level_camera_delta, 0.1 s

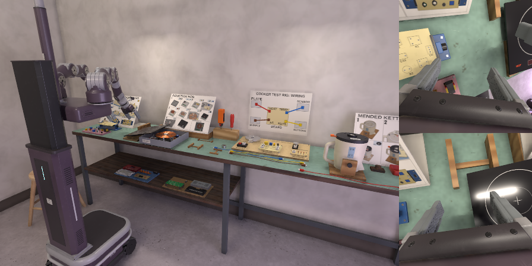R -545 442 1880, 33 85 40, 89 -14 -44, 94. L -740 464 1923, 49 87 -1, 59 -33 -73, 94. Base. Camera 575, 0 29 96, 100 1 0

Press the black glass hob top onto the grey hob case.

R502500499500500500500 L502499499500500500500 B496473500
